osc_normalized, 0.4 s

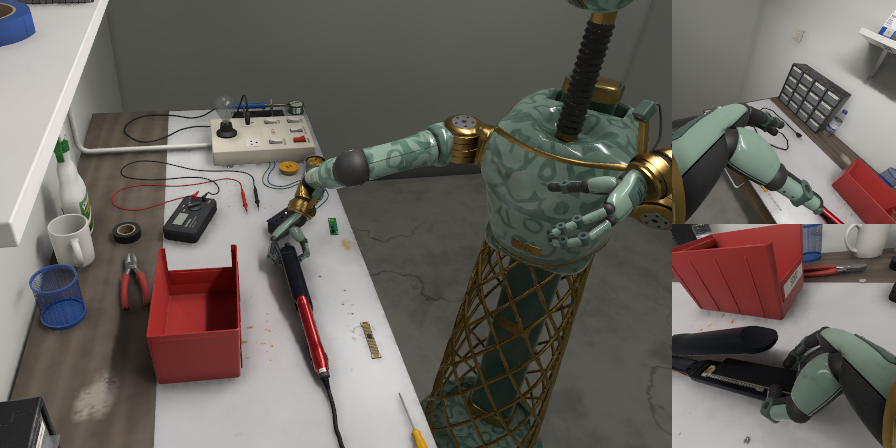R 307 -431 26, 43 64 -64, 69 -69 -23, 16, tips 14 19 91, 14 57 92, 5 38 53. L 383 61 414, 22 -87 -43, -94 -32 16, 81, tips 13 10 103, 18 -89 104, 3 -89 105. Camera 1100 151 839, -70 -42 -58, -54 84 5

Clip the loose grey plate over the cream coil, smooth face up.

[0.011, 0.013, -0.009, 0.000, 0.000, -0.001, 1.00, 0.000, 0.000, 0.000, 0.000, 0.000, 0.000, 0.000, 0.000, 0.000, -0.006, -0.008, 0.003, 0.000, 0.000, -0.001, -1.00, 0.000, 0.000, 0.000, 0.000, 0.000, 0.000, 0.000, 0.000, 0.000]
